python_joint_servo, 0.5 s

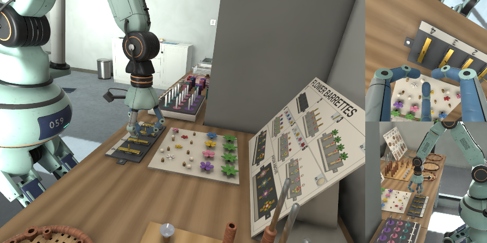R joints 5 25 122 2 23 -92, 385 -40 69, 1 0 -100, 9 100 0, 25, tips 0 -21 133, 17 10 133, -17 10 133. Torso joints 250. Base. Camera 626 -591 383, -19 89 -41, 97 25 8
arm.servo_j([0.093, 0.442, 2.129, 0.028, 0.402, -1.602])
arm.gripper.move(0.025)
arm.move_thumb(0.000, -0.021, 0.133)
arm.move_index(0.017, 0.010, 0.133)
arm.move_middle(-0.017, 0.010, 0.133)
torso.move(0.250)
base.move(0.000, 0.000, 0.000)

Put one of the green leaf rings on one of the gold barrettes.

arm.servo_j([-0.080, 0.617, 1.683, -0.023, 0.670, -1.035])
arm.gripper.move(0.049)
arm.move_thumb(0.000, -0.032, 0.133)
arm.move_index(0.028, 0.016, 0.133)
arm.move_middle(-0.028, 0.017, 0.133)
